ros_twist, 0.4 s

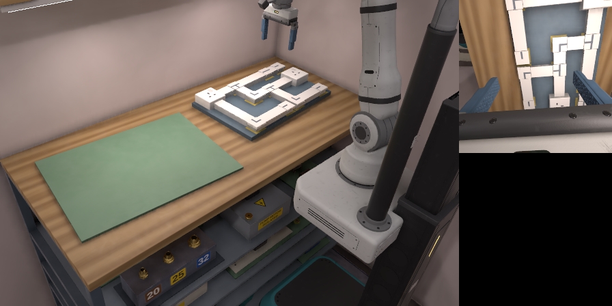R 536 -90 1176, -1 0 -100, 100 7 -1, 110. Base. Camera -377 969 1744, 58 -54 -61, -66 -75 4

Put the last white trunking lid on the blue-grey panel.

twist: {linear: {x: 0.002, y: 0.003, z: 0.006}, angular: {x: 0.00, y: 0.00, z: 0.00}}
gripper: {position: 0.110}
cmd_vel: {linear: {x: 0.000, y: 0.000}, angular: {z: 0.000}}
